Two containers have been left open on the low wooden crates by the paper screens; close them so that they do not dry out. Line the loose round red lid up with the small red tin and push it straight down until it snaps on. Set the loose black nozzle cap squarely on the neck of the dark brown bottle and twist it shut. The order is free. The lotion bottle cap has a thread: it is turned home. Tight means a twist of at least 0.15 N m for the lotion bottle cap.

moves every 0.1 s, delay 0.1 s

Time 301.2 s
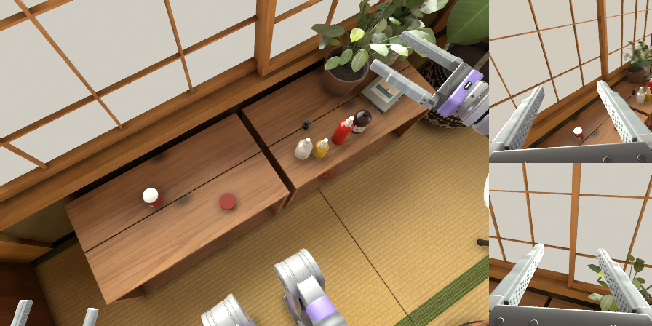C571 R566614342428507569569506572080e582533252 L439620238512507599599509487080e468534185

hold
L501505504498501499500
L503513509496503498500
L505522516493505497500
L506529521490506496500
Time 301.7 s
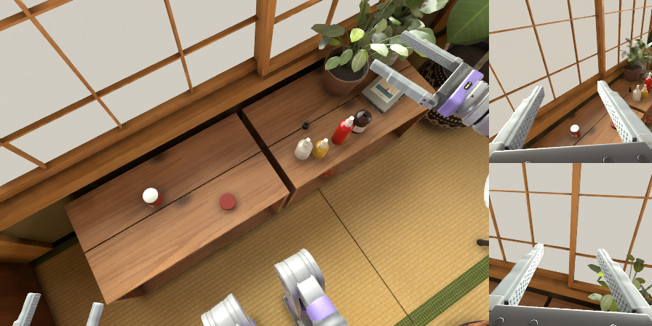C571 R566614342428507569569506572080e582533252 L440624241515511598598507484080e467535186

L509535524488506495500
L511539526487507495500
L513541528486508496500
L514541528486508498500
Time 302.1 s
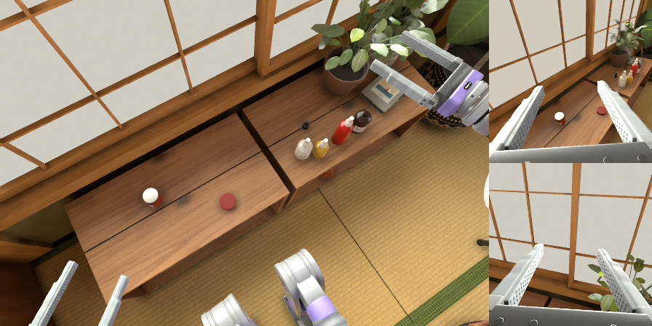C571 R566614342428507569569506572080e582533252 L445639252526526593596497474080e463539192

L516541527486508499500
L518540526486508499500
L519540525486507500500
L520539525487507502500
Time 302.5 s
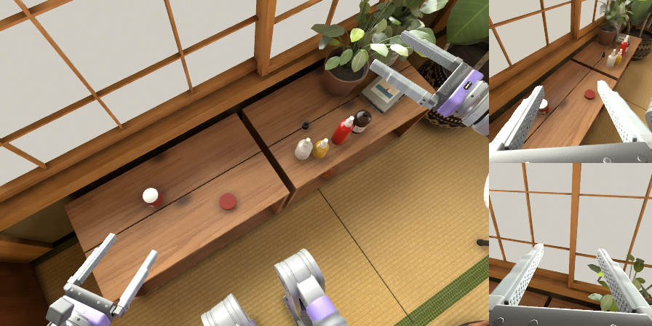C571 R566614342428507569569506572080e582533252 L453657263537544582592489464080e461545201

L521538525487507503500
L522537525488507504500
L524536524489508505500
L525535524489508505500
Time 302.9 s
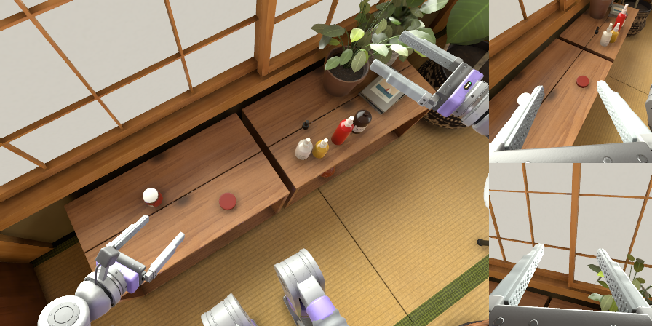C571 R566614342428507569569506572080e582533252 L462674274542560568589487456080e462551211

L526534524490507506500
L528533524491507507500
L529531524492507508500
L530529525493507509500
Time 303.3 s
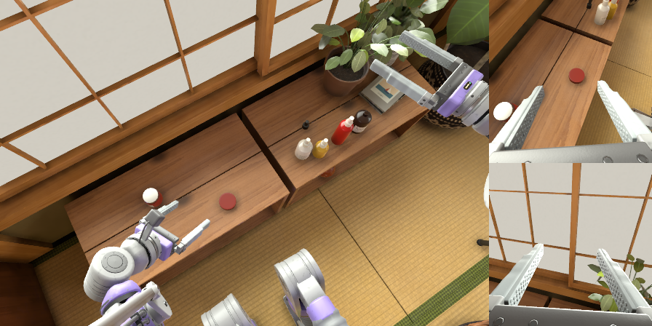C571 R566614342428507569569506572080e582533252 L475688284543573554585489448080e467558222

L530526524494507509500
L529523522496506509500
L524518518498505508500
L520514514498504506500
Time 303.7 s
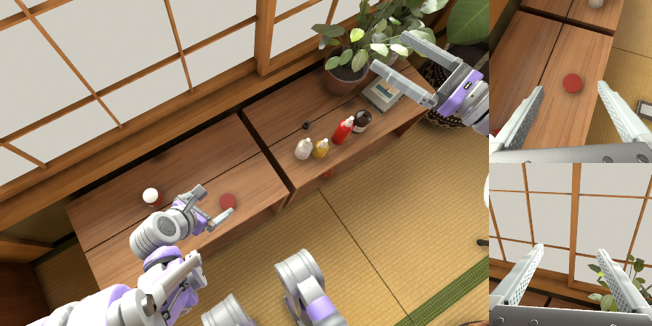C571 R566614342428507569569506572080e582533252 L488699294537582544580496440080e475564231

L515510510498503504500
L511507507499502503500
L506504505500501502500
L503502502
